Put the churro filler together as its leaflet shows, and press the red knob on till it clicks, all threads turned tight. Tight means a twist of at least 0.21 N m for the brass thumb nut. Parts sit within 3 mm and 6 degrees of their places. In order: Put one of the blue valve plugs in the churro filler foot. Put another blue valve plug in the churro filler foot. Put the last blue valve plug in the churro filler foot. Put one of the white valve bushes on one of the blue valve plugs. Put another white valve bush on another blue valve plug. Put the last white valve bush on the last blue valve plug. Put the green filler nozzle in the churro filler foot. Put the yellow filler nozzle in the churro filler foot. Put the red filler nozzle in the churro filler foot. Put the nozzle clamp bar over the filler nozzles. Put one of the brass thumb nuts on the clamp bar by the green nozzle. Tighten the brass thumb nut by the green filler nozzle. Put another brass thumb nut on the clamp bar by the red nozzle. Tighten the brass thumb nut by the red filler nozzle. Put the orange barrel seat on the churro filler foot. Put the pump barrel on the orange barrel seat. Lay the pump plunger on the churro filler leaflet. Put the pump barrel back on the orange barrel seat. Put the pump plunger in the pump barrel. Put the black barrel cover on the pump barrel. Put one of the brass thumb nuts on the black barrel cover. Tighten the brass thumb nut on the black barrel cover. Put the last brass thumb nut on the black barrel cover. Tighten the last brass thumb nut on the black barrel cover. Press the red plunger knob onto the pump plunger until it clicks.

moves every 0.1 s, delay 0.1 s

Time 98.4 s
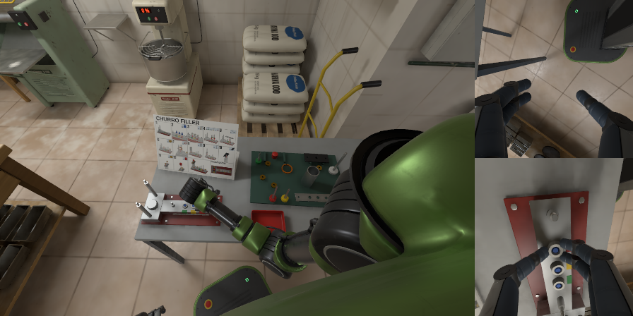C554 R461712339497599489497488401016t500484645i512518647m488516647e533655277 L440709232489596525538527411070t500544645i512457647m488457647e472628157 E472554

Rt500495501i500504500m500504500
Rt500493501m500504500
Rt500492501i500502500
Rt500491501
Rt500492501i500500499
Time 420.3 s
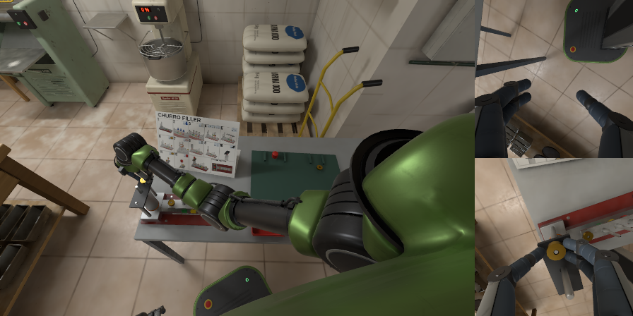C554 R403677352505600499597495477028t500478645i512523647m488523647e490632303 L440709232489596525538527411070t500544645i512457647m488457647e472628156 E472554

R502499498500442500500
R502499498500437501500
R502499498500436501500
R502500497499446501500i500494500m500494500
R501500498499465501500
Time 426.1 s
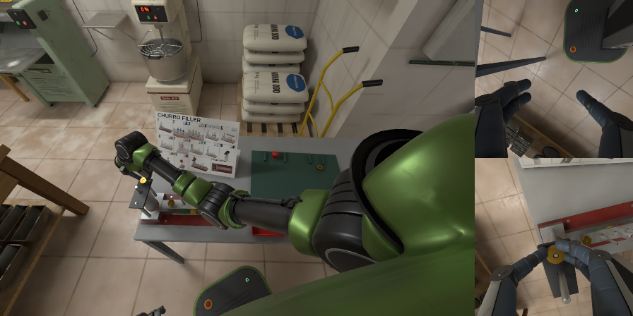C554 R404677353505600499598495480015t500483643i512510643m488521647e490631303 L440709231489596525538527411070t500544645i512457647m488457647e472628155 E472554

hold
Ri500496499m500473489
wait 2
Rt500509497i500498499m500486496
Rt500501500i500500499m500500501
Rt500499500i500502500m500501500
Rt500497500i500503500m500502500
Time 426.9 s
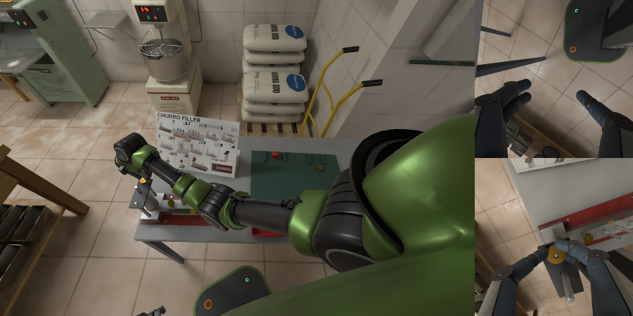C554 R404677353505600499596495473015t500483644i512510644m488522648e490632302 L440709231489596525538527411070t500544645i512457647m488457647e472628156 E472554

Rt500496500i500504500m500503499
Rt500492501i500513501m500506499
Rt500493501i500517502m500505499
Rt500494501i500519502m500502499
Rt500496501i500514501
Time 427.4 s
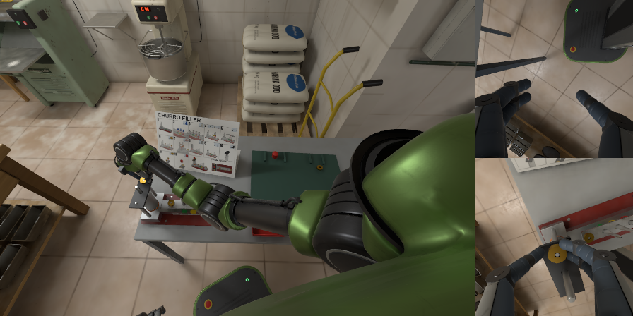C554 R403677352505600499596495473031t500476644i512520645m488528647e490632302 L440709231489596525538527411070t500544645i512457647m488457647e472628156 E472554

Ri500503501m500499500
Ri500498500
Ri500496500
hold
hold
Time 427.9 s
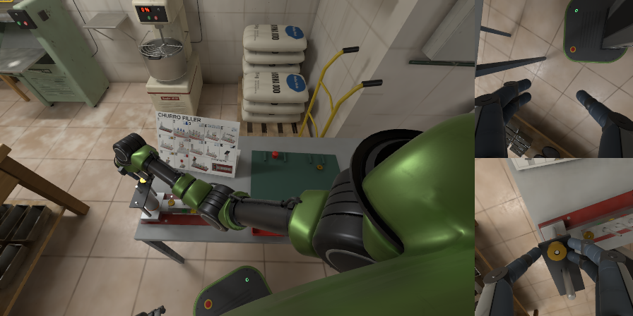C554 R403677353505600499596495473039t500472645i512529646m488528647e490631303 L440709232490596525538527411070t500544645i512457647m488457647e472628156 E472554

hold
hold
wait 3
R502499499
hold
R502499498
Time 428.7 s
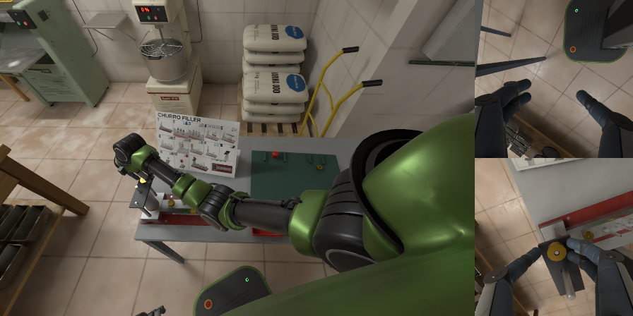C554 R403677352505600499596495473039t500472645i512528646m488528647e490632303 L440709232489596525538527411070t500544645i512457647m488457647e472628156 E472554

hold
hold
hold
R502494500
R502488500
R505479501500501500500
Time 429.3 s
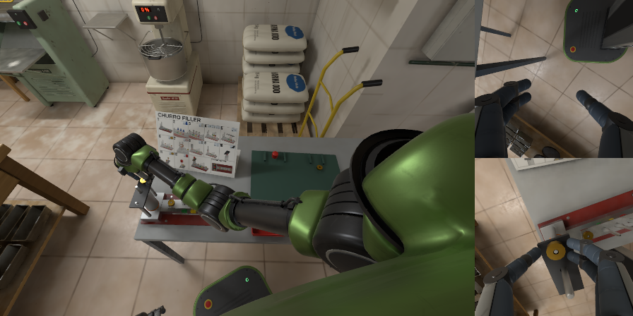C554 R404676352505600499596495473039t500472645i512528646m488528647e490632303 L440709232489596525538527411070t500544645i512457647m488457647e472628156 E472554

R512474503
R529475510499502500500
R548482517499503499500
R565490524499503499500
R575496527500504500500
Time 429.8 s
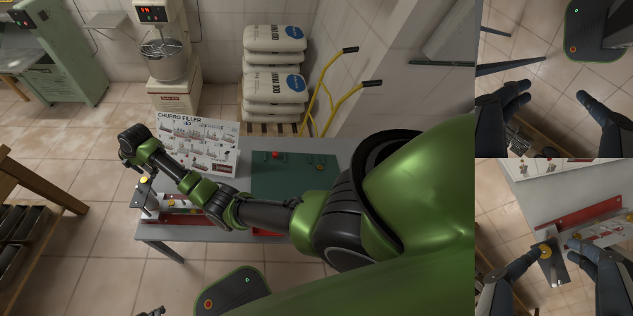C554 R413668356505600498595495471039t500472645i512528646m488528647e494634304 L440709232490596525538527411070t500544645i512457647m488457647e472628156 E472554

R580501529500505500500
R582504529500505500500
R582506528500506499500i500499500m500499500
R582507527500506499500
R582508526500507500500
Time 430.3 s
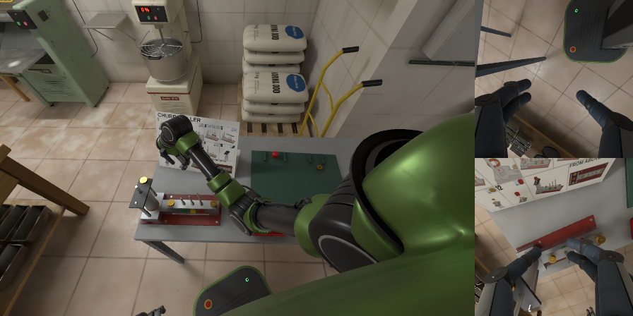C554 R443669367505600498593495464038t500472645i512528646m488527647e510643303 L440709232489596525538527411070t500544645i512457647m488457647e472628156 E472554

R582509525500507500500
R582510524500508500500
R582511523500508499500
R583512522500509499500
R582512521500510499500
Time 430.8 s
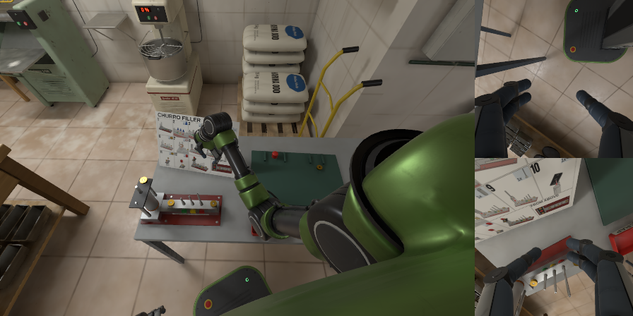C554 R475673377504600497589495455038t500472645i512527646m488527647e525649300 L440709232489596525538527411070t500544645i512457647m488457647e472628156 E472554

R583513520500511499500
R582514518500511500500
R583516517500512500500
R583517516501512500500
R583518515500513499500
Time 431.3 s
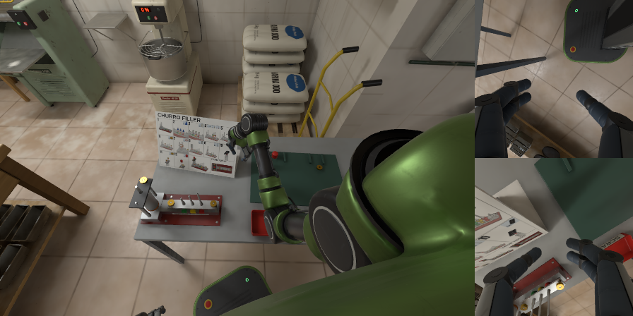C554 R507679384503600497582495442038t500472645i512527646m488527647e536652297 L440709232489596525538527411070t500544645i512457647m488457647e472628156 E472554

R583519514500513499500
R582519512500514499500
R582520511500514499500
R582521510500514499500
R582522509500515499500
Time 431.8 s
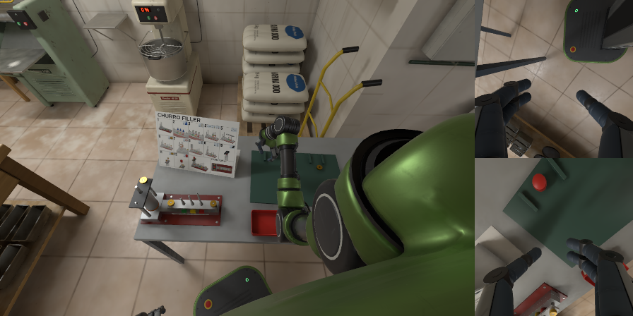C554 R539687389503600496570495428038t500472645i512527646m488527647e544652296 L440709232489596525538527411070t500544645i512457647m488457647e471628156 E472554

R582523508500515499500
R582523507500515499500
R582524505500514499500
R582525504500514499500
R581525504501513499500
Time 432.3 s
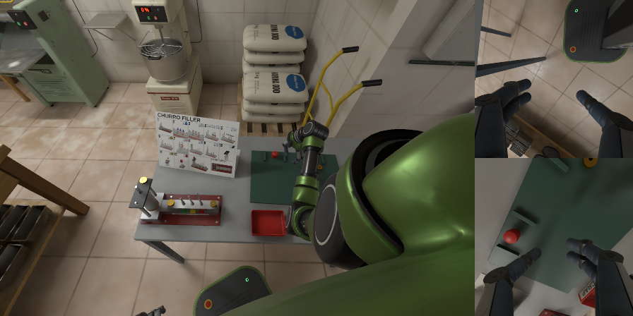C554 R571696392502600494554494416038t500472645i512527646m488527647e552651299 L440709232489596525538527411070t500544645i512457647m488457647e471628156 E472554

R579524503501512500500
R574522503501511500500
R567520503501509499500
R557518502501508499500
R547515501501506499500
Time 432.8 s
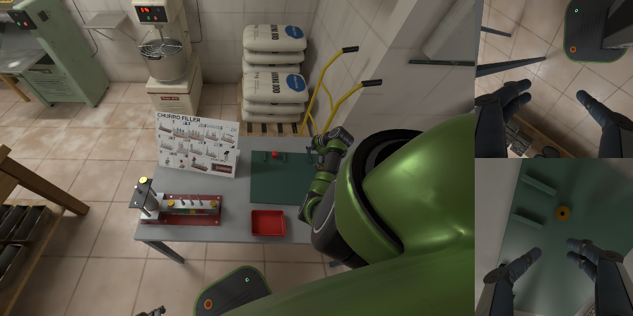C554 R600705394501600495541495409038t500472645i512527646m488527647e563647305 L440709232489596525538527411070t500544645i512457647m488457647e471628156 E472554

R534513500
R522511500500503499500
R511508499
hold
R501501499
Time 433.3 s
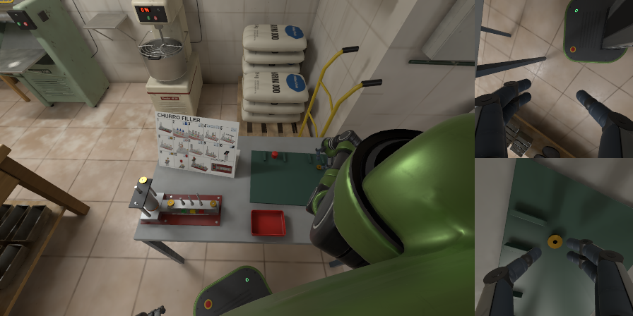C554 R612710394501600495536495407038t500472645i512527646m488527647e570643309 L440709232489596525538527411070t500544645i512457647m488457647e471628156 E472554

hold
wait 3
R498499499
hold
R497499499
hold
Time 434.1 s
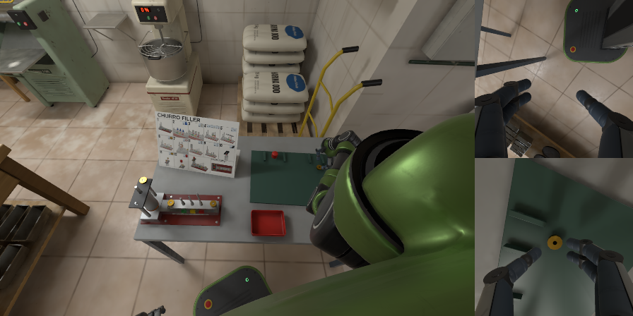C554 R612711394502600495536495407038t500472645i512527646m488527647e570643309 L440709232489596525538527411070t500544645i512457647m488457647e471628156 E472554

hold
hold
hold
R500507499
R500515499
R499521499
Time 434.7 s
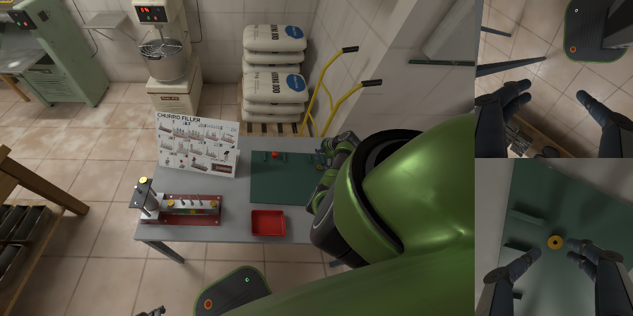C554 R612712394502600495536495407038t500472645i512527646m488527647e570643309 L440709232489596525538527411070t500544645i512457647m488457647e471628156 E472554

R499522499
R499517499
R499512499
hold
hold
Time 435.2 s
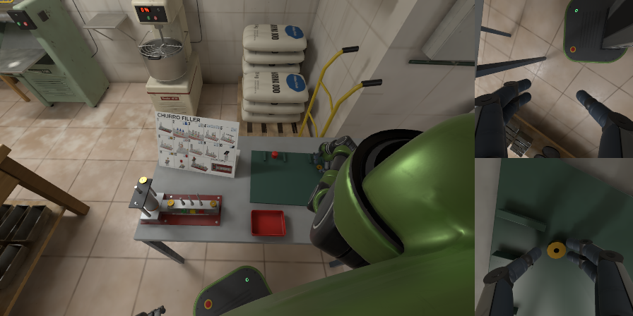C554 R611719394501600495536495407038t500472645i512527646m488527647e571642310 L440709232489596525537527411070t500544645i512457647m488457647e471628156 E472554

hold
Rt500504500i500496500m500496500
Rm500495500
Rt500504500i500496500m500495500
Rt500504500i500496500m500495500
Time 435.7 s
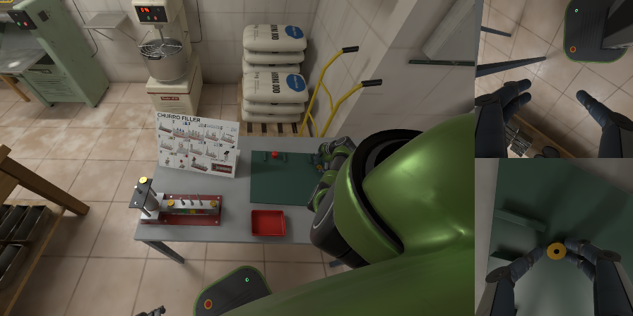C554 R611720394501600495536495407031t500475645i512524646m488523647e571642311 L440709232489596525538527411070t500544645i512457647m488457647e471628156 E472554

Rt500504500i500496500m500495500
Rt500504500i500496500m500495500
Rt500504500i500496500m500495500
Rt500499500i500499500m500500499
Rt500504499i500498499m500497499
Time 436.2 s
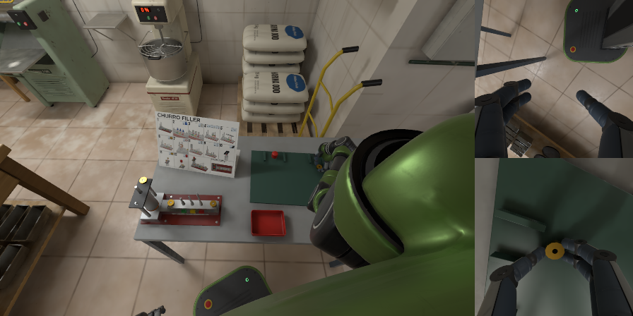C554 R612720394502600495536495407023t500479646i512520647m488519647e571642311 L440709232489596525538527411070t500544645i512457647m488457647e471628156 E472554

Rt500508497i500495498m500494498
Rt500511496i500493498m500492498
Ri500493498
Ri500492498m500492498
Rm500492497
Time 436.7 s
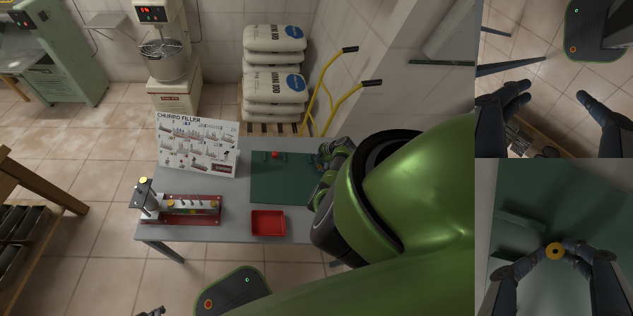C554 R611720394502600495536495407021t500481645i512520646m488518647e571642310 L440709232489596525537527411070t500544645i512457647m488457647e471628156 E472554

hold
hold
R500494499
R498489499
R489484495500498500500
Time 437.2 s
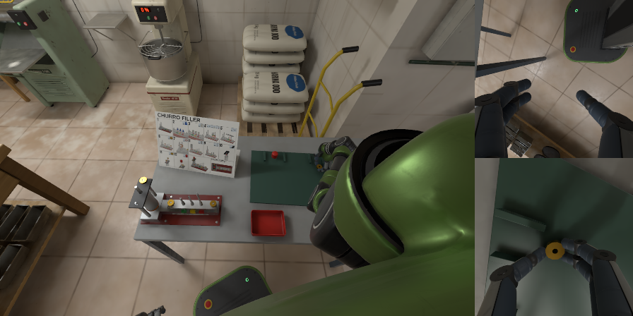C554 R611719394502600495536495407021t500481645i512519646m488517646e571642310 L440709232489596525538527411070t500544645i512457647m488457647e471628156 E472554

R475482491499495501500
R458479485498492501500
R444476480498489501500
R432473475498487500500
R427472473499485500500
